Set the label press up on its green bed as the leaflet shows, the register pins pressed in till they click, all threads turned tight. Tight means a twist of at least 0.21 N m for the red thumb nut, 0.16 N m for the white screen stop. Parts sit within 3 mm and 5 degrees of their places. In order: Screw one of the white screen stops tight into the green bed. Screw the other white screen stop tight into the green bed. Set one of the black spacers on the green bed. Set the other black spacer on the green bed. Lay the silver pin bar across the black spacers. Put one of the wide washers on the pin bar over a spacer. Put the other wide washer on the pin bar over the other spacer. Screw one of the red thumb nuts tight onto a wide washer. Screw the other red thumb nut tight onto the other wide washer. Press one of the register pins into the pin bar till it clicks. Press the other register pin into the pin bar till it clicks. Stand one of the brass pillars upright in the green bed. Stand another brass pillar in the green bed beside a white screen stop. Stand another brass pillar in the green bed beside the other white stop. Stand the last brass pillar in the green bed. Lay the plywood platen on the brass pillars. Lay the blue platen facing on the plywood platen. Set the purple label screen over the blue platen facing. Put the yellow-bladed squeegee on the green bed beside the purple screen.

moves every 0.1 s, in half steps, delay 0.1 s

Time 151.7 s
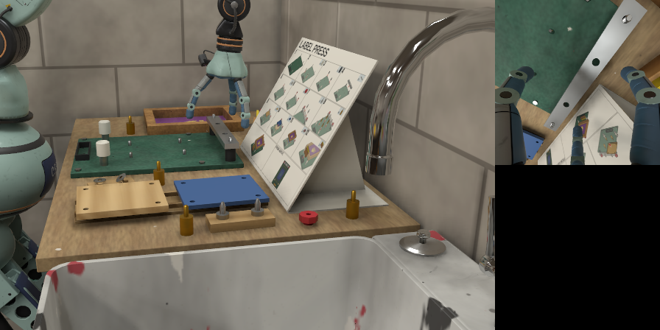C518 R483577581490600498596510524128t500428647i562536647m438536647e420462580

R450500448502484499500t500506499i491495499m509495499
R445506441501482497500t500506500i491494500m509495500
R445508441501480497500t500506500i490494500m510494500
R443510440502480499500t500507500i489494500m511494500
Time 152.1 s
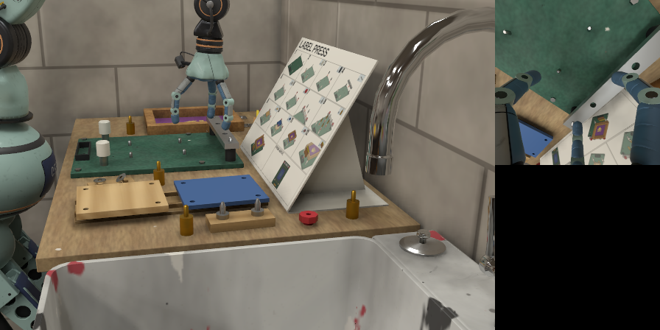C518 R472577569492600499592507538107t500435647i552530647m448530647e413456575

R443510440502480499500t500508500i490494500m510494500
R445510439501480497500t500508500i490494500m510494500
R443510440501480497500t500508500i489494496m510494496
R443510440501480497500t500508500i490494492m510494493
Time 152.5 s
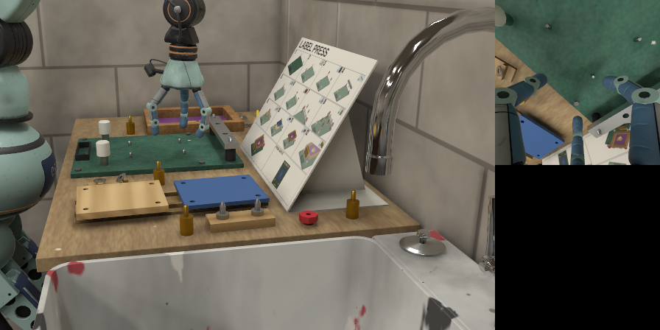C518 R459580556494600500586505551082t500445647i540523646m460523646e407453571

R443510440501480497500t500509500i489494488m510494489
R442512438499480498500t500510499i490494489m511494489
R442512438499480498500t500512493i490494493m510494492
R443510440499480498500t500512489i491495497m509494496
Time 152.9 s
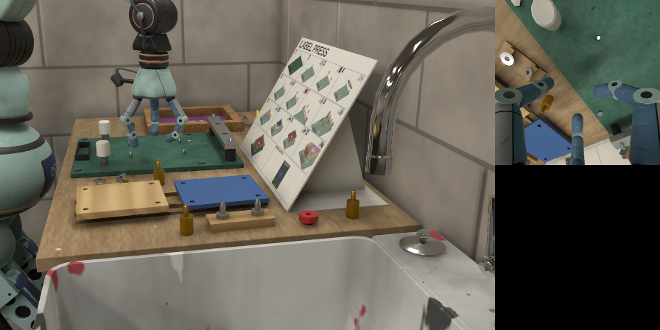C518 R447582542497600500577502564053t500457645i526515633m474515634e402451566

R445510439499480498500t500512488i495497499m506497499
R445510439499480498500t500511492i495497500m505497500
R445512441499482498500t500509496
R447516446499482498500t500507499i498499500
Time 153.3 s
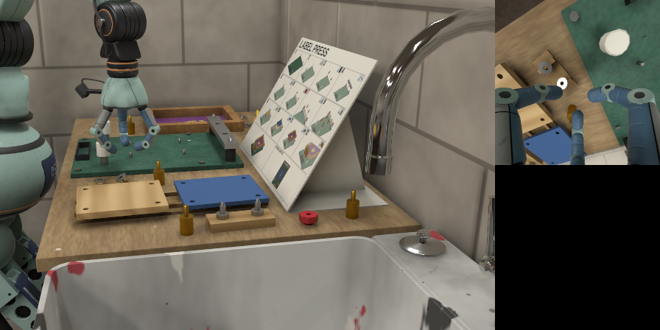C518 R437584530499600501568500573035t500470633i520512633m480512633e399450562

R454520453500484500500t500505500
R463522460500486500500t500504500
R476524474
R489522487498496501500
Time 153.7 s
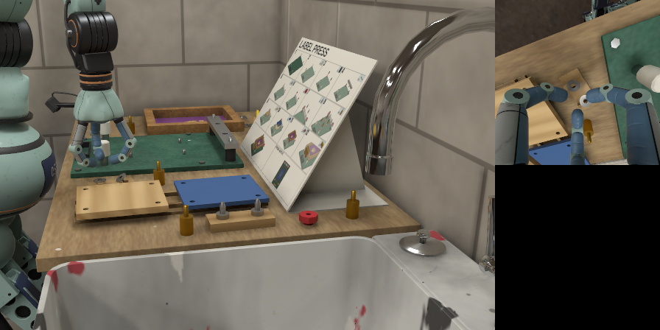C518 R427589520500600501559499581029t500477633i519511633m481511633e400452554

R496514495
hold
hold
hold
R501514502
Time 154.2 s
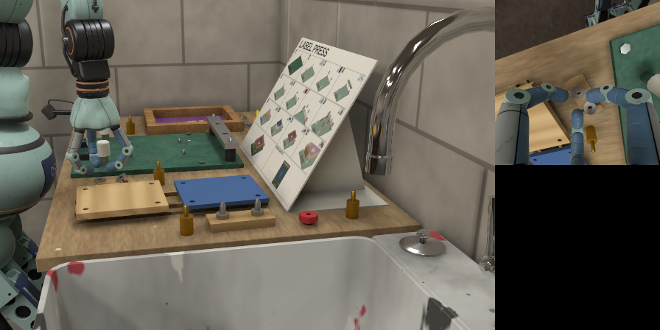C518 R426591519500600501558500581028t500477633i519511633m481511633e401453553

R501530502
R502530499
R502520499
R500510500
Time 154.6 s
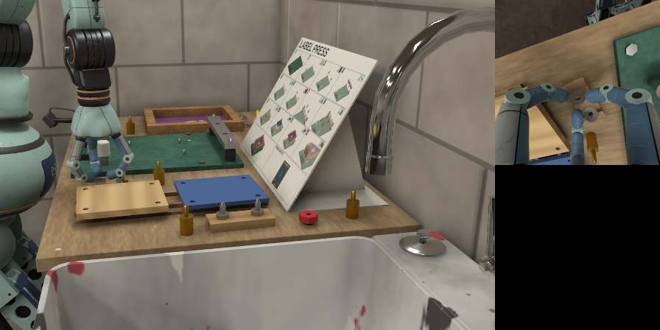C518 R427596519500600501558500581028t500477633i519511633m481511633e405456549

hold
hold
Rt500505500i496498501m505497500
hold
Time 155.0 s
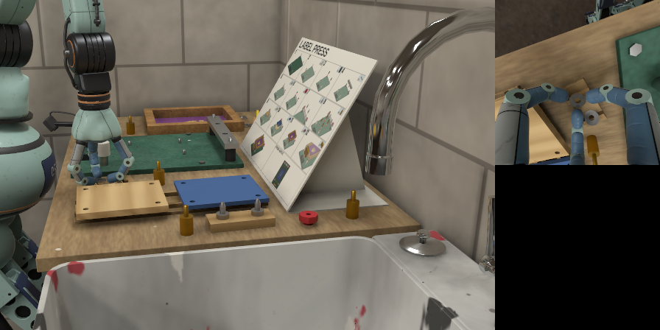C518 R427597519500600501558500581027t500478633i518511632m481511633e405456549

hold
R500502500t500504500i496498501m505497500
Rt500504500i496497501m505497500
Rt500500499i500499500m501500499
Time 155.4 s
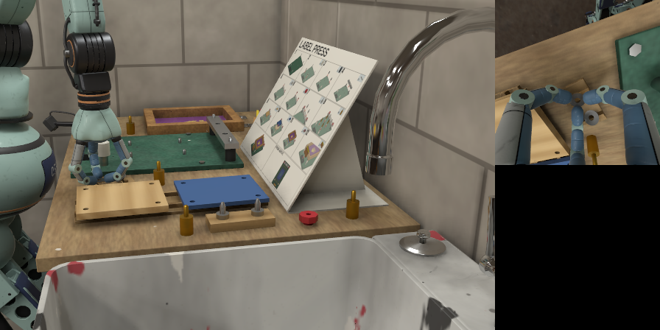C518 R427597519500600501558500581017t500483633i515509633m486508634e405456549

Rt500501498i497498498m503498497
Rt500502497i495497496m505497496
hold
R500502500m504498497
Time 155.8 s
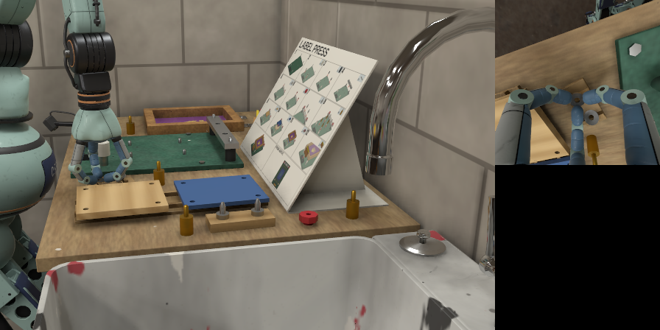C518 R427597519500600501558500581017t500483632i515508632m486508632e405456549

Ri495498497
hold
hold
R508480504
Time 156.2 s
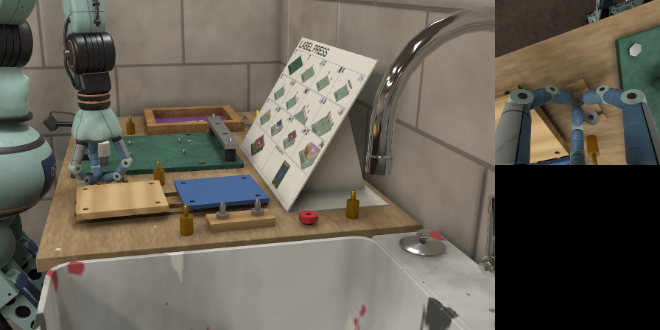C518 R427597519500600501558500581017t500483632i515508632m486508632e405456549

R521460512
R550458529
R580464546500502500500
R600472556500502500500
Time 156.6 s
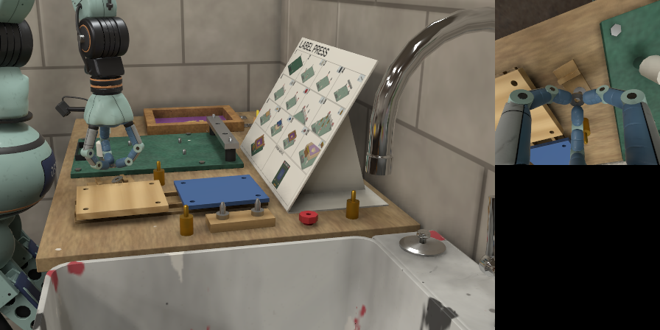C518 R434590524500600500559500581017t500483632i515508632m486508632e402453555

R609478562500502500500
R612480565
R612480565501502497500
R612480565501502497500
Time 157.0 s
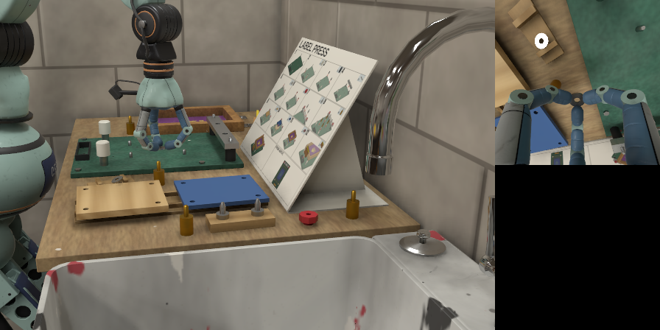C518 R461584539499600499560501580017t500483632i515508632m486508632e410455564

R611480563502502499500
R608484560502502499500
R598488555
R571500541501502497500
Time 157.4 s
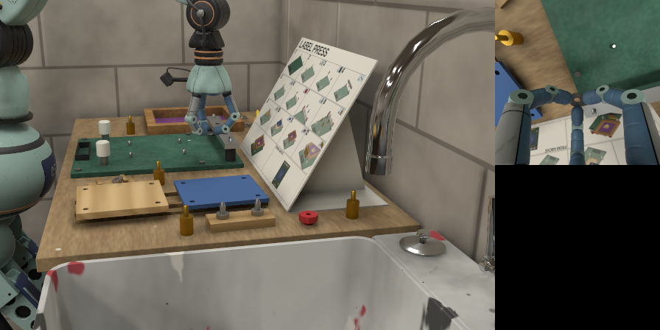C518 R481580551499600500561501579017t500483632i515508632m486508632e417460567

R545510526
R521510512
R507504502
hold
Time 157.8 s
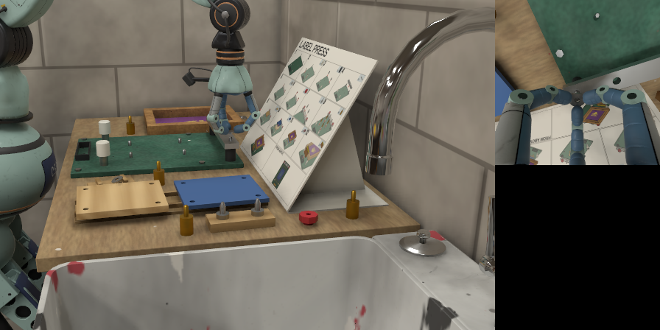C518 R490581556500600500562500579017t500483632i515508632m486508632e423465569

R500500500
R500502500
R500506500
R500508500
R500508500
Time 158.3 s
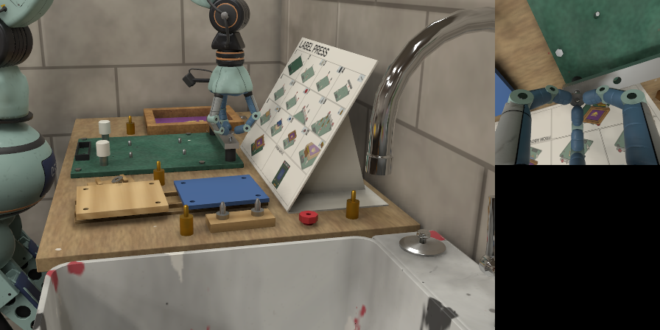C518 R490582556500600500562500579017t500483632i515508632m486508632e423465569

R500508500
R500508500
R500510500
R500514500
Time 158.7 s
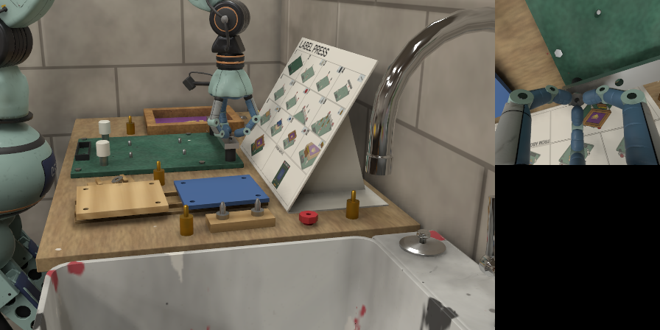C518 R490584556500600500562500579017t500483632i515508632m486508632e424466569

R500516500
R500510500
hold
hold
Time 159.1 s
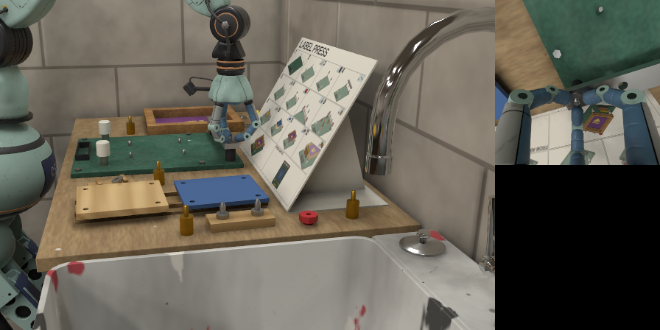C518 R490586556500600500562500579017t500483632i515508632m486508632e425467569

Rt500501500i497499498m502499499
R500498500t500499500i500499500m501500500
Rt500498500i502501500m498501500
R499494498t500496500i504502500m496502500
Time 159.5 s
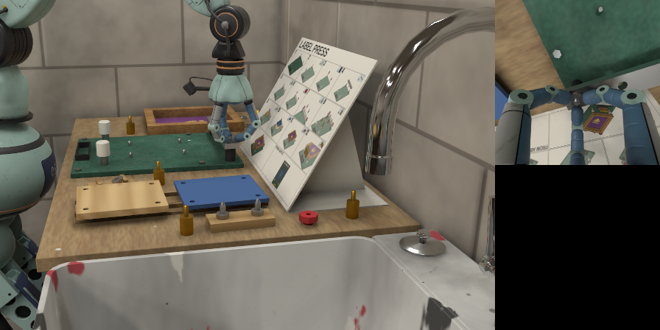C518 R490586556500600500562500579018t500482632i515508632m486508632e425467569

R494482496m495503500
R485474493501496497500
R456482477504486492500
R429496459504480488500i501501500
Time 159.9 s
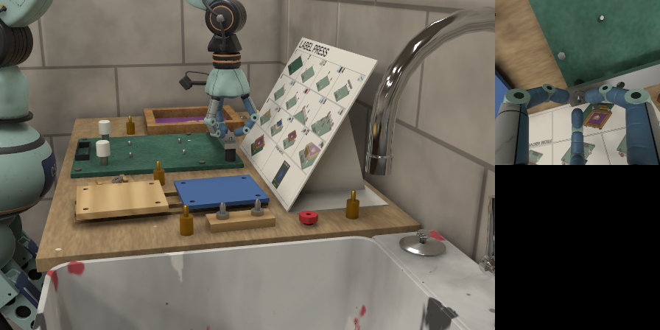C518 R486582554503600502558497582026t500479632i518510632m482511632e420462568

R409506447505474485500
R402510443505472483500
R399512442504472482500
R397512441504470482500
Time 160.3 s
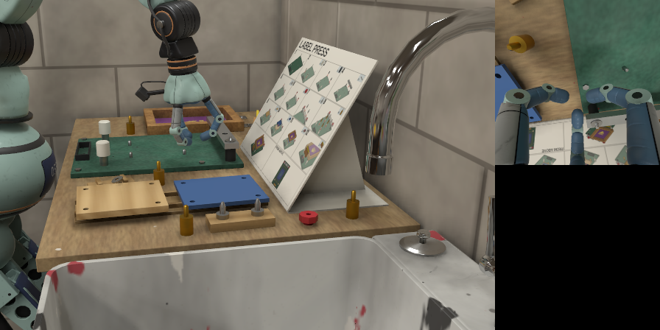C518 R468584544513599506542488590027t500478632i519511632m481511632e411456564

R397514441502470480500
R399514442500470481500
R414510449499474485500
R451506470499484492500
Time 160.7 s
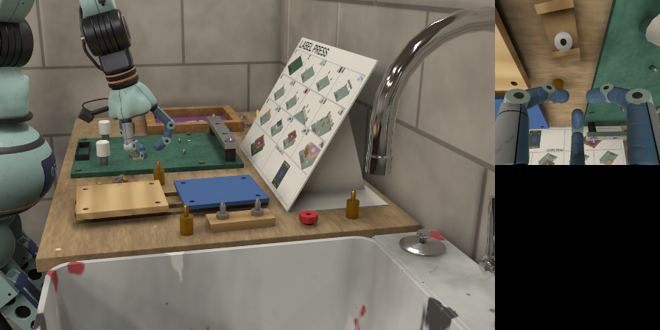C518 R447586531526596512520482596028t500478632i519511632m481511632e401452557

R487502492
hold
hold
hold
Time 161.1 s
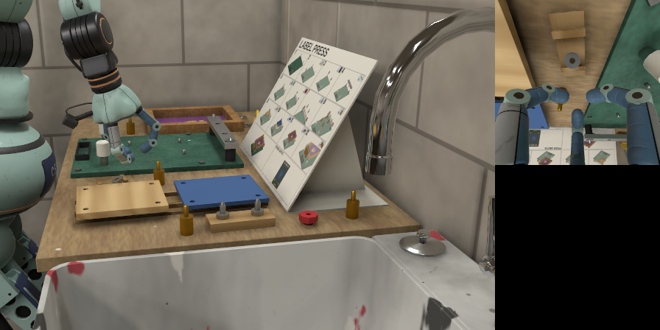C518 R443587528527595513516482597028t500478632i519511632m481511632e399452554

R497498499505516502500
R495494498510534505500
R492494496515556507500
R490496495520574510500
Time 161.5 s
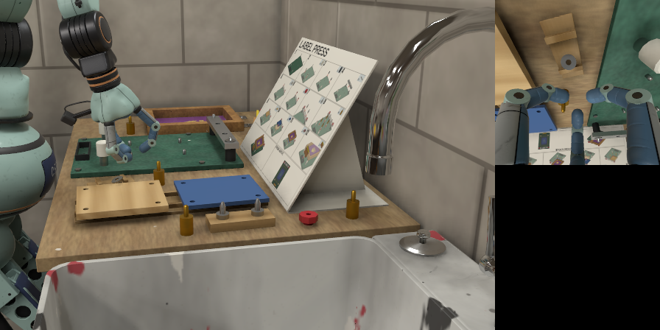C518 R442586528527595513533478592028t500478632i519511632m481511632e399451554

R489498493525584510500
R487502492527588510500
R487504492529588509500
R487506492529588509500
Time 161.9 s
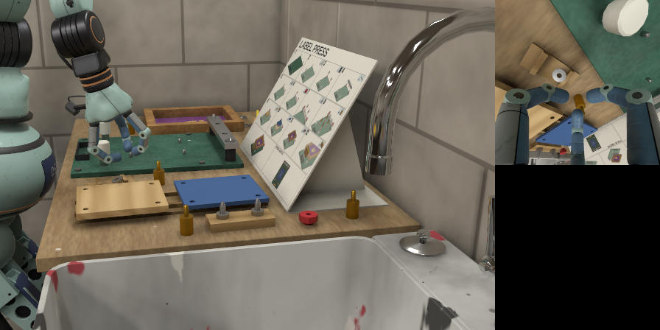C518 R439586526529595514586468540028t500478632i519511632m481511632e397451553

R485506493529588509500
R485508493529588511500
R487508492529586511500
R487510492527580510500
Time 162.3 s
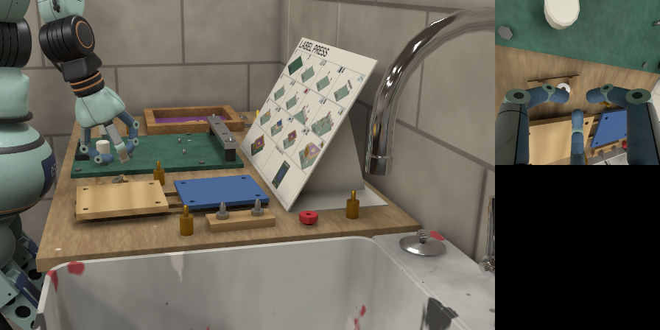C518 R436588525531594515592474471028t500478632i519511632m481511632e397452550

R489512493522560507500
R494514496514540504500
R497510499507520502500
hold
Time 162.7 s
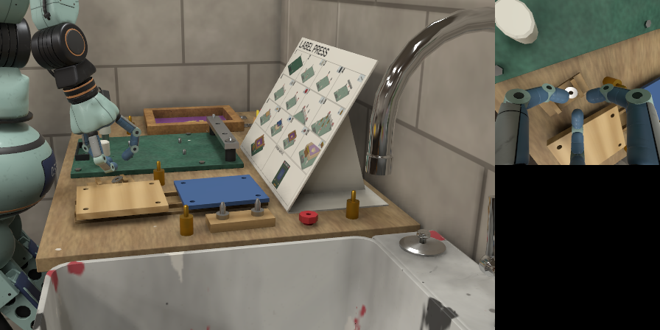C518 R435590524533593515579482441028t500478632i519511632m481511632e398453548

hold
hold
R499518498
R497536499
R499538498
